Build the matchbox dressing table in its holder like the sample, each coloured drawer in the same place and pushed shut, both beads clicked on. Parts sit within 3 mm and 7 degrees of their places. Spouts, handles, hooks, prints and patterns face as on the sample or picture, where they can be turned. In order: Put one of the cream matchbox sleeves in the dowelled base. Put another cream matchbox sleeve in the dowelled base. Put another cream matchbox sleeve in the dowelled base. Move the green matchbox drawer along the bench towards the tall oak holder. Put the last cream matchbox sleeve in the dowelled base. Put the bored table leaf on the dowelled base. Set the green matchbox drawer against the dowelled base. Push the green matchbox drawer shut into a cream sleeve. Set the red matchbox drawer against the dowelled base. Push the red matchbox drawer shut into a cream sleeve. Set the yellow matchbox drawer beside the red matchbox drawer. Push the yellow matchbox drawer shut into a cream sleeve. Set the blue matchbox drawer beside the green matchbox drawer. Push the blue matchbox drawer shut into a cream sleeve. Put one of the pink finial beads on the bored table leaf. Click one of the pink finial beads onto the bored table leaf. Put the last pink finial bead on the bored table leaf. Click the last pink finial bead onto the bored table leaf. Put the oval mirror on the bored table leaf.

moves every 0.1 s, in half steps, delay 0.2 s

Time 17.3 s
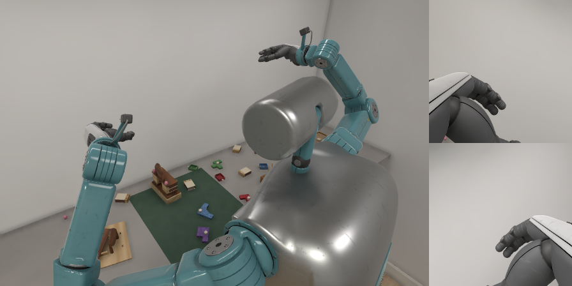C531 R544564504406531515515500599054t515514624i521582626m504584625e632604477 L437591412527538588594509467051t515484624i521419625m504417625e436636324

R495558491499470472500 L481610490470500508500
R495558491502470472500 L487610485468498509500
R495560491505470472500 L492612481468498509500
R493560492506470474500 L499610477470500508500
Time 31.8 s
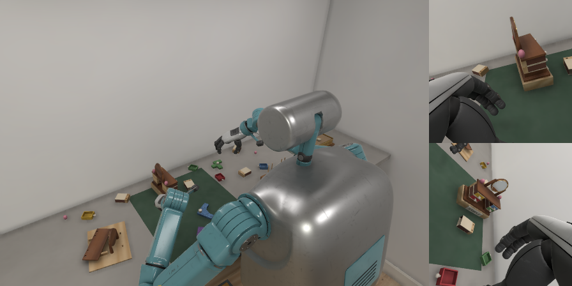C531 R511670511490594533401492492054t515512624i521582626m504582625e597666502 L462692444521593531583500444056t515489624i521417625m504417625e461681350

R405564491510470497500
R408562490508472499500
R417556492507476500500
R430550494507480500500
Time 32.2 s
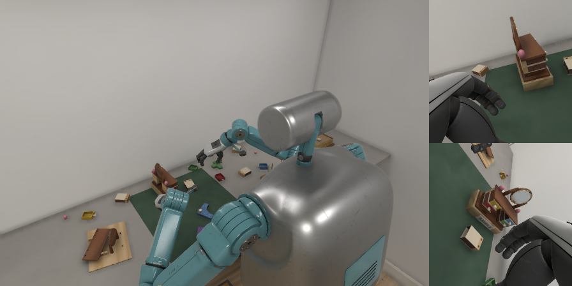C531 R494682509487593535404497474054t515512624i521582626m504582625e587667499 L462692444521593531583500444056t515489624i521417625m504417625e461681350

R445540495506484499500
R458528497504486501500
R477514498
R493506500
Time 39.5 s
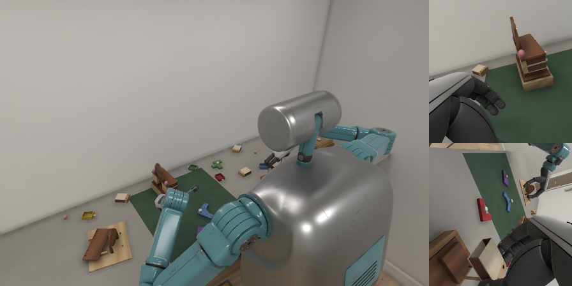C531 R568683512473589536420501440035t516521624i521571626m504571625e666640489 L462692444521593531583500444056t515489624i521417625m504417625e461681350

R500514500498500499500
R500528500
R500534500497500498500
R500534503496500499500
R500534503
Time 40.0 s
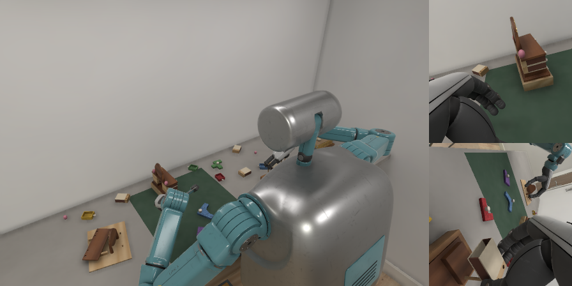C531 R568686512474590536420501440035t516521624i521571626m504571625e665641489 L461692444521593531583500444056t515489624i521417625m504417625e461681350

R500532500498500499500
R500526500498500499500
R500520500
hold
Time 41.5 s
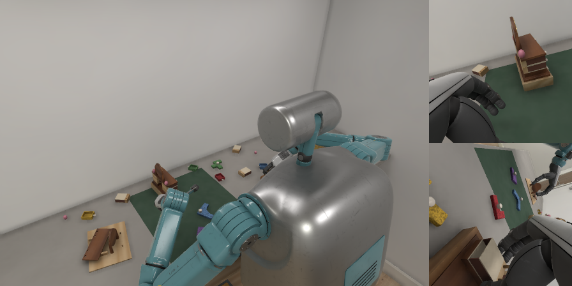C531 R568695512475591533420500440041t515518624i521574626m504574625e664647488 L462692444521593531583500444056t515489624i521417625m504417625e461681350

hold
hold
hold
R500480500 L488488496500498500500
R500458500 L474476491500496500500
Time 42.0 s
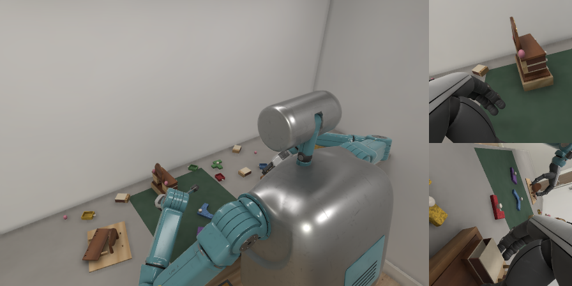C531 R568695512475591533420500440049t515515624i521579625m504579625e664647488 L462692444521593531583500444056t515489624i521417625m504417625e461681350

R500442500 L459464485502494501500
R500438500 L454458482500494500500
R500434500 L454456482500494500500
R500434500 L457460484500492500500
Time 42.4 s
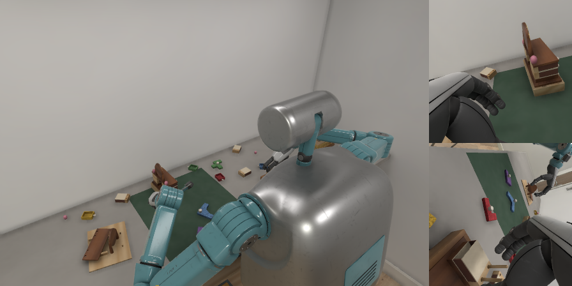C531 R568685512475591533420500440049t515515624i521579625m504579625e664643489 L454686442520593532585500447056t515489624i521417625m504417625e458676349

R500444500 L465470487
R500458500 L474478491500496500500
R500478500 L486488495
hold
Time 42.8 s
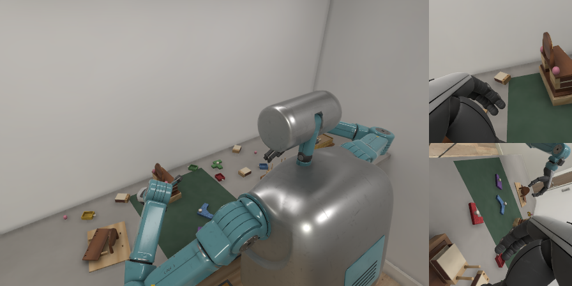C531 R568673512475591533420500440049t515515624i521579625m504579625e664640490 L447679439519593533587500450056t515489624i521417625m504417625e455672348

hold
hold
B500498498
B500489490
B500477479
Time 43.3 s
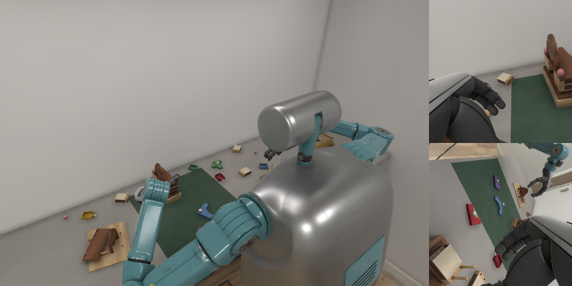C531 R568672512475591533420500440049t515515624i521579625m504579625e664640491 L446678439518593533587500451056t515489624i521417625m504417625e454672348

B500465469
B501454460
B500446452
B499441447
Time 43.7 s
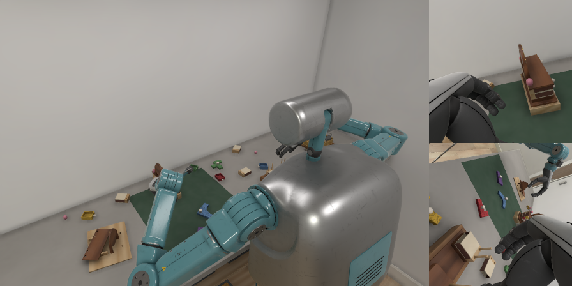C531 R586672519477591535416500446049t515515624i521579625m504579625e677640491 L460678454521593531583500444056t515489624i521417625m504417625e460672360

L502498501 B499437444
B499436443
B499437444
B499441447
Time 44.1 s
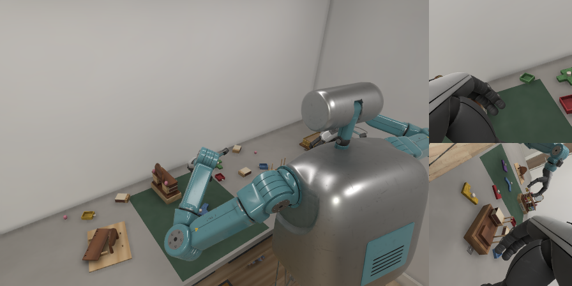C531 R630672529483591538408500460049t515515624i521579625m504579625e713640487 L495678487526593528573500432056t515489624i521417625m504417625e478672392

B500447452
R498498499 B500455459
B500464468
B500476478
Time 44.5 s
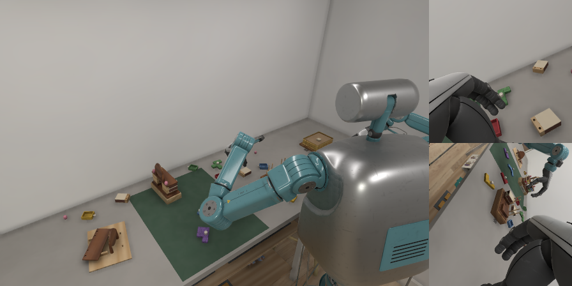C531 R673672533489591540403499475049t515515624i521579625m504579625e750640478 L533678512529593523561500421056t515489624i521417625m504417625e503672422

B500488489
hold
hold
hold
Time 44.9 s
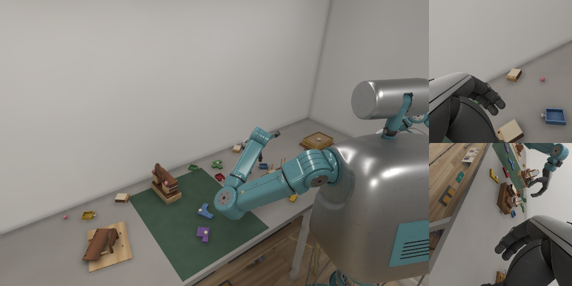C531 R689672532491591541402499481049t515515624i521579625m504579625e765640472 L548678519530593521557500418056t515489624i521417625m504417625e515672434

hold
L498502500
L486520501500498500500
L473540503500496500500
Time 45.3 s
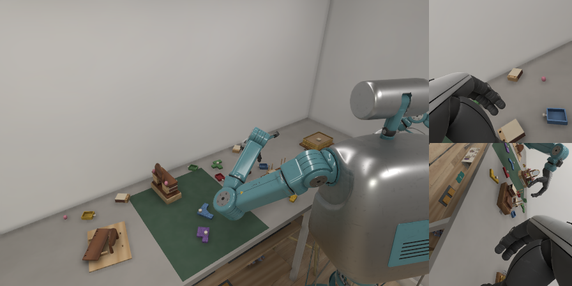C531 R688672532491591541402500480049t515515624i521579625m504579625e765641472 L547678519531593522557500418056t515489624i521417625m504417625e515672434

L462556505500494500500
L459562505500494500500
L465554504500494500500
L473540503
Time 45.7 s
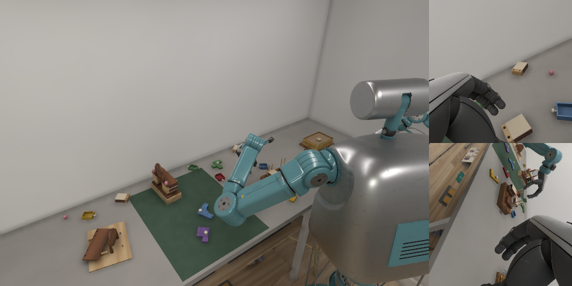C531 R688672532491591541402499480049t515515624i521579625m504579625e765641472 L540689520530593522560500420056t515489624i521417625m504417625e516674427

L486522501
hold
L500500500502498500500
hold
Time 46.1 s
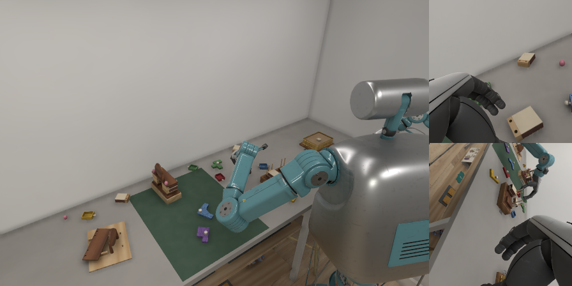C531 R688672532491591541402500481049t515515624i521579625m504579625e765641472 L536694521530593523561500421056t515489624i521417625m504417625e517675424

hold
hold
L501512514
L503524529498500500500
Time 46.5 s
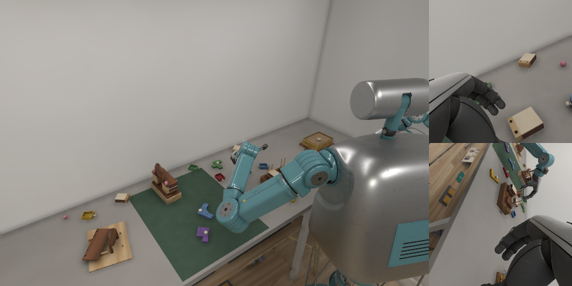C531 R688672532491591541402500481049t515515624i521579625m504579625e765641472 L536694521529593524562501421056t515489624i521417625m504417625e517676423

L504534535
L503536529500498500500
L503534519
L501530508
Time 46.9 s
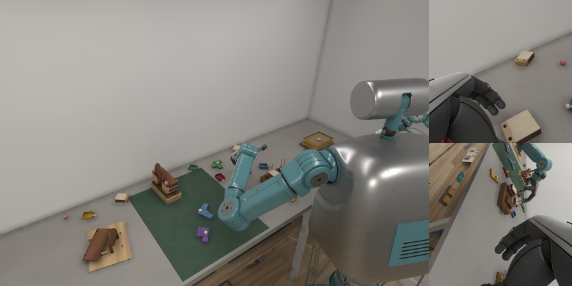C531 R688672532492591541402500481049t515515624i521579625m504579625e765641472 L537700526530593523562500421056t515489624i521417625m504417625e519678427

L499528504
L500526500
L500516500
hold
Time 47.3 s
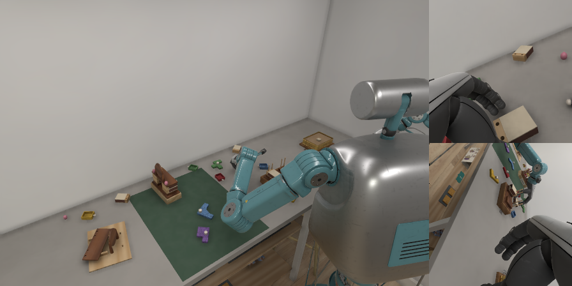C531 R688672532491591541402500481049t515515624i521579625m504579625e765641472 L537706528530593524562500422056t515489624i521417625m504417625e521681428

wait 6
Lt500495500i500505500m500505500
hold
Lt500495500i500505500
Lt500496500i500505500m500505500
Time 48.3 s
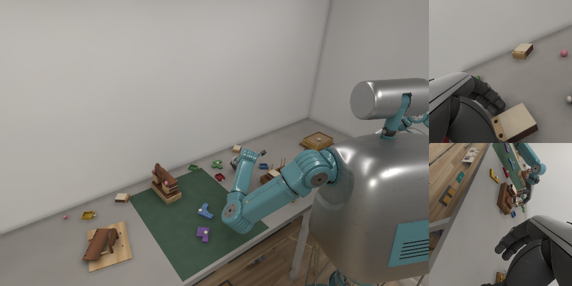C531 R688672532491591541402500481049t515515624i521579625m504579625e765641472 L537707528529593524562500422055t515488624i521418625m504418625e522681428

Lt500496500i500505500m500505500
Lt500496500m500505500
Lt500496500i500504500m500505500
Lt500496500i500504500m500505500
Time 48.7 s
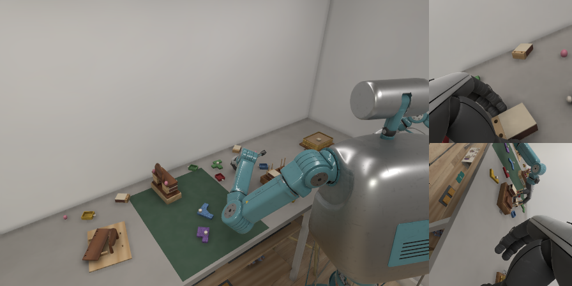C531 R688672532491591541402500481049t515515624i521579625m504579625e765641472 L537707528529593524562500422042t515482624i521426625m504425625e522681428

Lt500496500i500504500
Lt500501500i500499500m500505500
Lt500497500i500501500m499500500
Lt500493498i500504499m500501499
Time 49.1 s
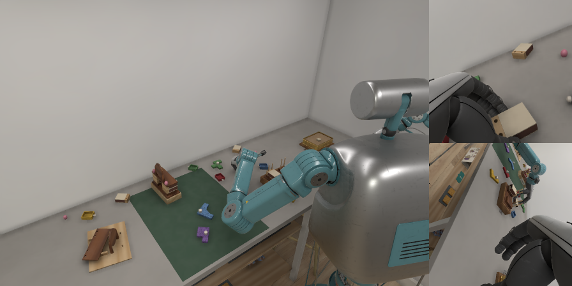C531 R688672532491591541402500481049t515515624i521579625m504579625e765641472 L537707528529593524562500422036t515480624i521429625m504428625e522681428

Lt500491498
L498502500t500491498i500505499m500502499
Lt500492499m500503500
Lt500495500i500504500m500502500
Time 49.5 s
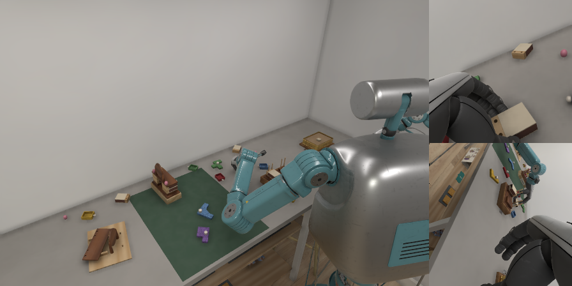C531 R688672532491591541402500481049t515515624i521579625m504579625e765641472 L537707528529593524562500422035t515479624i521429625m504428625e522681428

hold
L500498500t500494499
L500486500
L502470500500502500500
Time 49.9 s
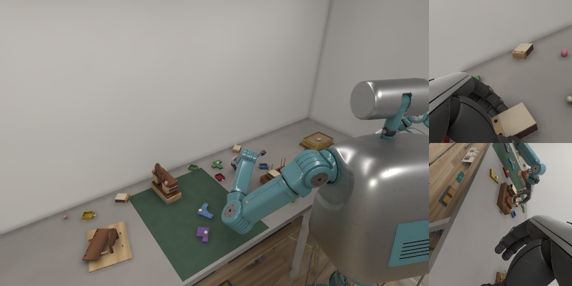C531 R688672532491591541402500481049t515515624i521579625m504579625e765641472 L537707528529593524562500422035t515479624i521429626m504429625e522681427

L508454499500508500500t501495499
L514444500500516500500
L522436500500526500500
L529432499500534500500
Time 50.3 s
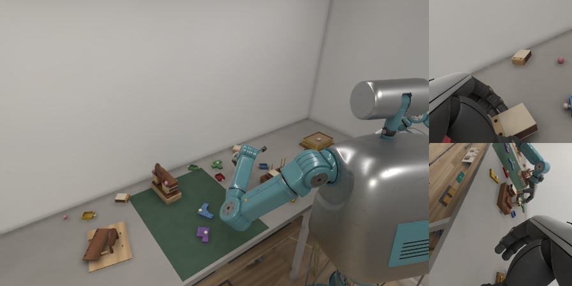C531 R688672532491591541402500481049t515515624i521579625m504579625e765641472 L538699528531593522558500418035t515479624i521429626m504428625e519678430

L533432500500540500500
L535436500500540500500
L539446499500540500500
L543454500500540500500
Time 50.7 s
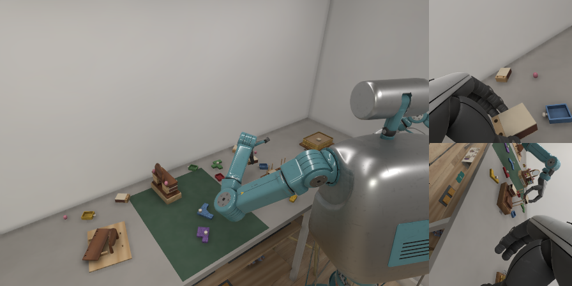C531 R688672532492591541402500481049t515515624i521579625m504579625e765640472 L544686527534593514538500407035t516479624i521429626m504429625e515673433

L545466498500540500500
L547474498500540498500
L551482499500540498500
L553488499500540498500
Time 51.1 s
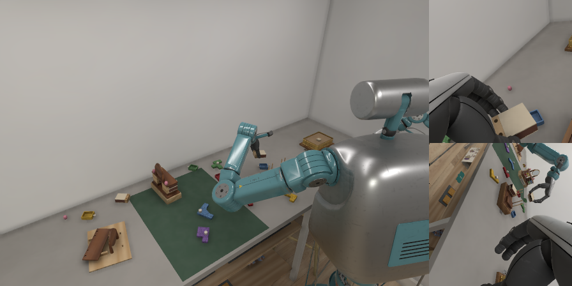C531 R688672532492591541402500481049t515515624i521579625m504579625e765641472 L554677526537593503506500400035t516479624i521429626m504429625e514668442

L555494500500538500500
L555498498500538500500
L555500498500540500500
L555500498500540498500
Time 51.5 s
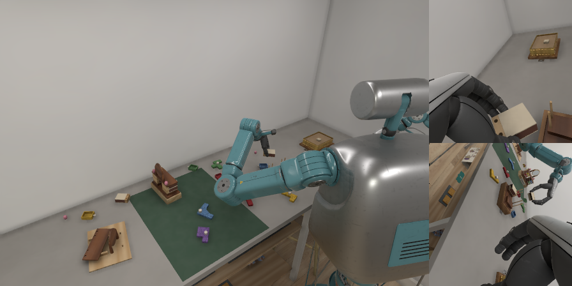C531 R688672532492591541402500481049t515515624i521579625m504579625e765641472 L566675526536593492478501402035t516479624i521429626m504429625e516669449

L555500500500540498500
L553500497500538500500
L551500499500538500500
L547500498500540500500
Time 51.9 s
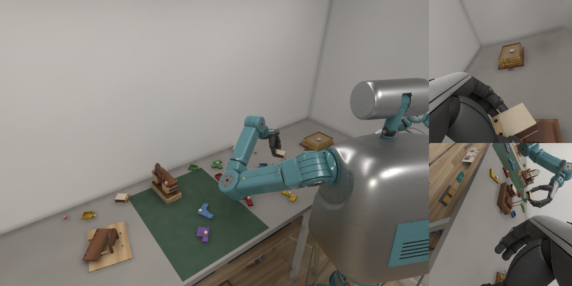C531 R688672532492591541402500481049t515515624i521579625m504579625e765641472 L575676525534593483454501411035t516479624i521429626m504429625e520669456

L539500499500540498500
L529500499500538498500
L516502501500534500500
L508506501500528500500
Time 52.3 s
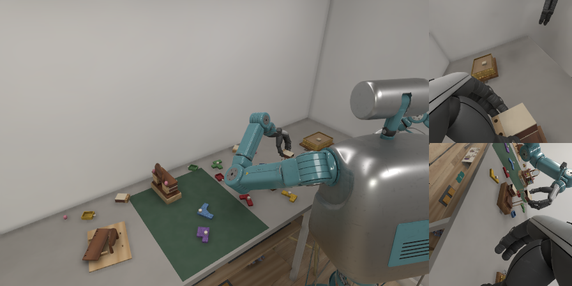C531 R688672532492591541402500481049t515515624i521579625m504579625e765641472 L585675524527593474429501430035t516479624i521429626m504429625e526669466

L502516502500520500500
L500524500500512500500
L500518500
hold
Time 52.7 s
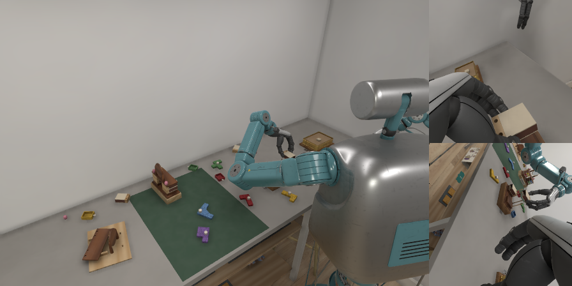C531 R688672532491591541402500481049t515515624i521579625m504579625e765641472 L586678524523593470419501442035t516479624i521429626m504429625e529669469

hold
hold
L498504502498500498500
L497508504499498496500
L497510504
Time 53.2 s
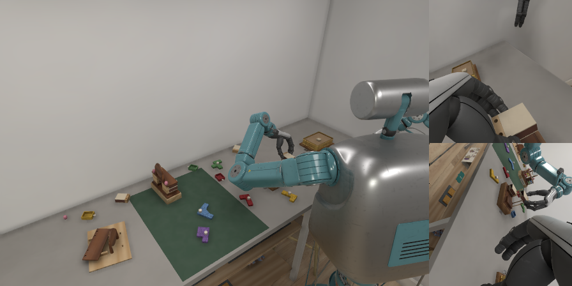C531 R688672532491591541402500481049t515515624i521579625m504579625e765641472 L586679524523593470419501442035t516479624i521429626m504429625e529669469

L498508502
L500506500
L500506500
L500508500
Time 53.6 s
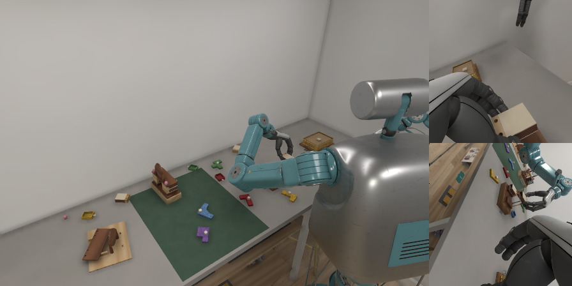C531 R688672532491591541402500481049t515515624i521579625m504579625e765641472 L585681525525592469419502441035t516479624i521429626m504429625e529670468

L500508500
hold
hold
hold
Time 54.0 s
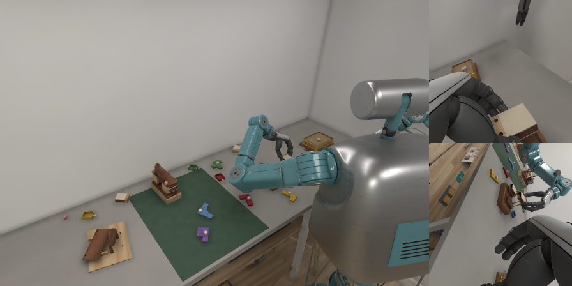C531 R688672532491591541402500481049t515515624i521579625m504579625e765641472 L585682525525592470419502441035t516479624i521429626m504429625e529671468

L500514500498500500500
L500528502496502497500
L500536502494502497500
L500534502494500497500
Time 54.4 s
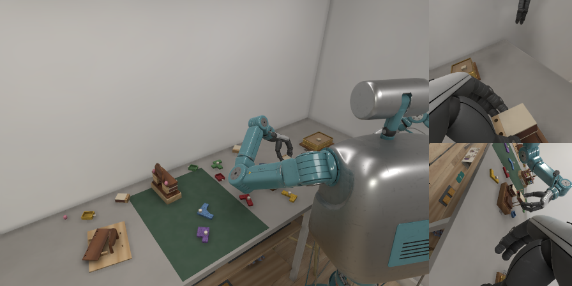C531 R688672532491591541402500481049t515515624i521579625m504579625e765641472 L585685525525591468419502442035t516479624i521429626m504429625e530672467

L500534500496500497500
L500534500496500497500
L500528500
L500520500
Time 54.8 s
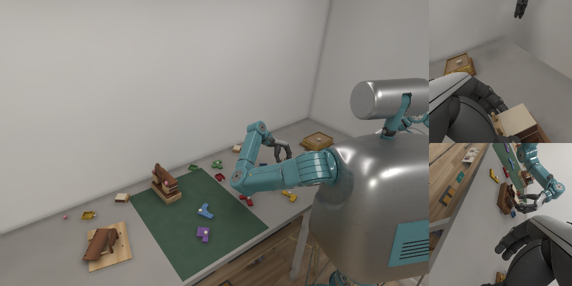C531 R688672532491591541402500481049t515515624i521579625m504579625e765641472 L585692525527590465419502442035t516479624i521429626m504429625e531674466

L500512500
hold
Lt499495500i499504499
hold
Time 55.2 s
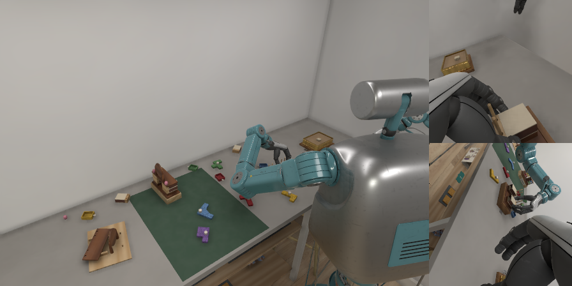C531 R688672532491591541402500481049t515515624i521579625m504579625e765641472 L585695525527590465419502442035t516479624i521429626m504429625e531675465

hold
Lt500497500i500502500m500501500
Lt500500499i501500500m500499500
Lt500501499i501499500
Lt500502500i500498500m500498500
Lt500502500i500497500m500497500
Lt501503500i500497500m500497500
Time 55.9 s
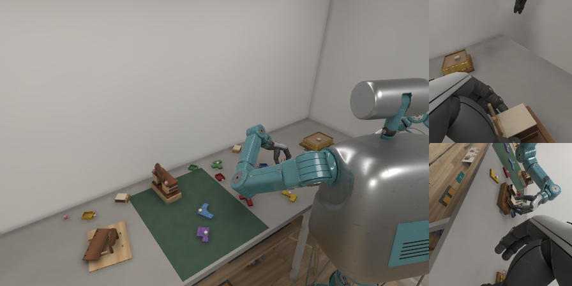C531 R688672532491591541402500481049t515515624i521579625m504579625e765641472 L585695525527590465419502442037t515480624i522428626m504428625e531675465

Lt500504500i500493500m500495500
Li500495500m500496500
hold
hold
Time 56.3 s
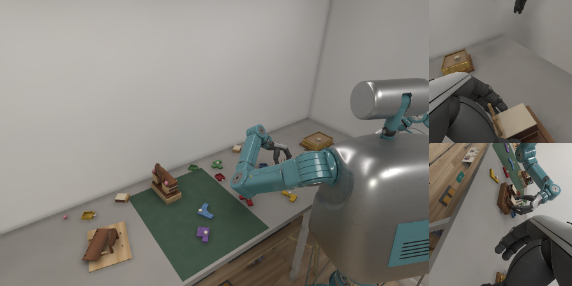C531 R688672532491591541402500481049t515515624i521579625m504579625e765641472 L585695525527590465419502442047t516484624i521422626m504423625e531675465

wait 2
L500476500t500503500i500497500m500497500
L500452500
L498434500m500497500
L495432503500496500500
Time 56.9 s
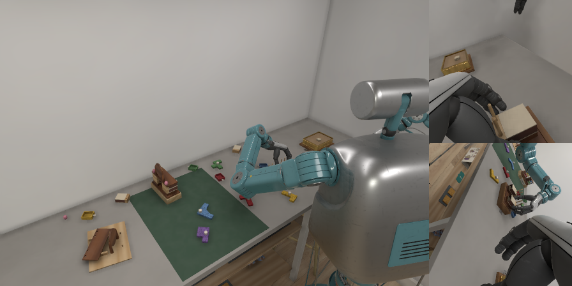C531 R688672532491591541402500481049t515515624i521579625m504579625e765641472 L585694525527589465419502442049t515486624i521421626m504421625e531675466

L486452512500484500500
L476478522500472500500
L469496527500462500500
L468504529500460500500
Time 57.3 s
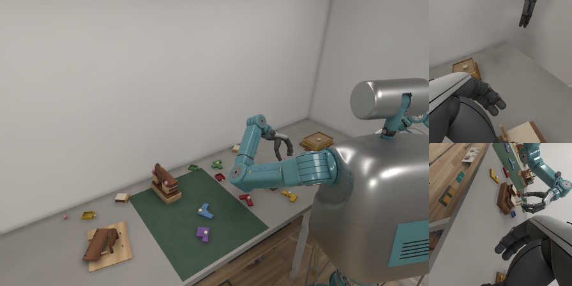C531 R688672532491591541402500481049t515515624i521579625m504579625e765640472 L584681526529590466421502438054t515488624i521418626m504418625e529670469

L468510529500460502500
L466510529502460502500
L466510529502460502500
L467510527502460502500
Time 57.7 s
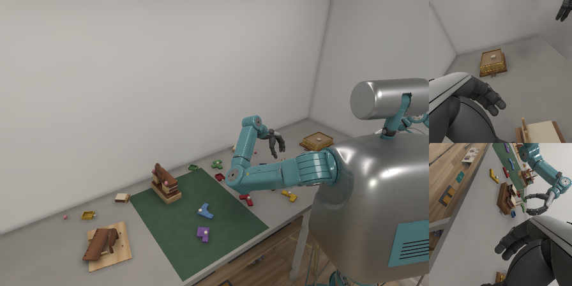C531 R688672532491591541402500481049t515515624i521579625m504579625e765641472 L578681532536590475441501419054t515488624i521418626m504418625e526670464

L468510529500460502500
L468510529500460502500
L468510529502460500500
L469510527502460500500
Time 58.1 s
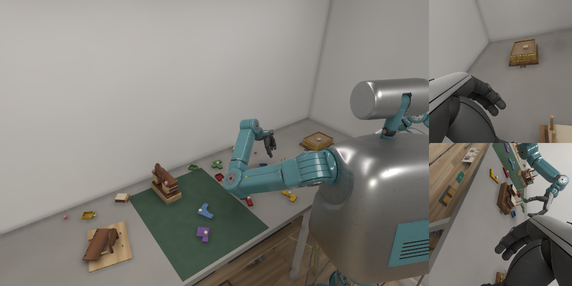C531 R688672532491591541402500481049t515515624i521579625m504579625e765641472 L571684539541590487467501406054t515488624i521418626m504418625e524671460

L469510527500460502500
L470508529500458502500
L470510529500458502500
L471510527500460502500
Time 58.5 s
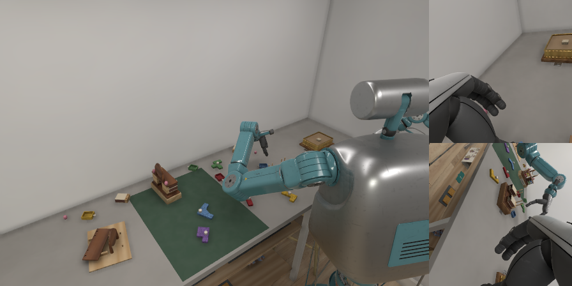C531 R688672532491591541402500481049t515515624i521579625m504579625e765640472 L564686546542591500499501400054t515488624i521418626m504418625e524673458

L471510527500460502500
L470510529500460502500
L468510529500460502500
L470508529500460502500
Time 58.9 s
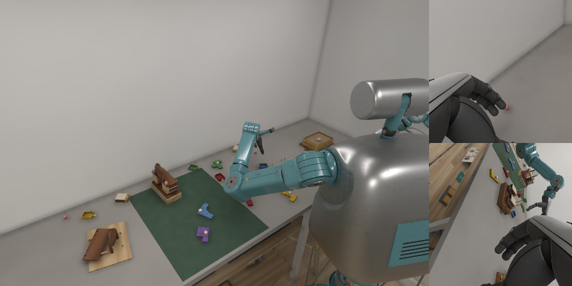C531 R688672532491591541402500481049t515515624i521579625m504579625e765641472 L557688552539591512528501404054t515488624i521418626m504418625e526674459

L470508529500460502500
L470510529500460502500
L470510529500460502500
L470510529500460502500
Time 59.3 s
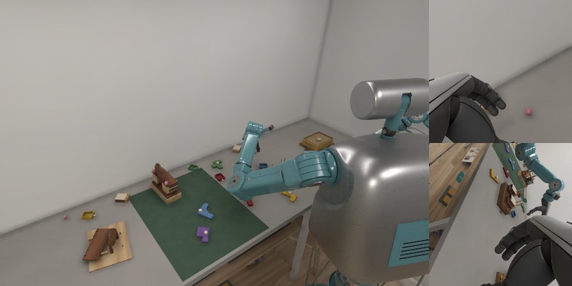C531 R688672532492591541402500481049t515515624i521579625m504579625e765641472 L551690559534592522554500416054t515488624i521418626m504418625e530676463

L472510530498460502500
L470510529498460502500
L470508529500460502500
L472508530500460502500
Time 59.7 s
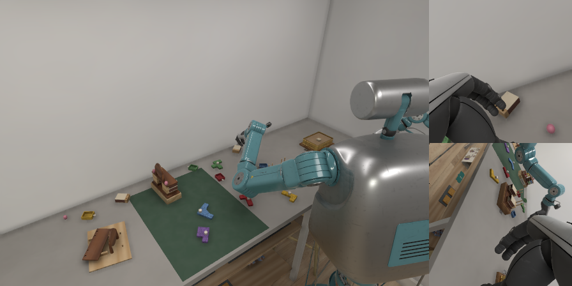C531 R688672532492591541402500481049t515515624i521579625m504579625e765641472 L545691564526592529574500432054t515488624i521418626m504418625e534676468

L477508526498464502500
L480508523500470500500
L483506517500476500500
L488504512500482502500
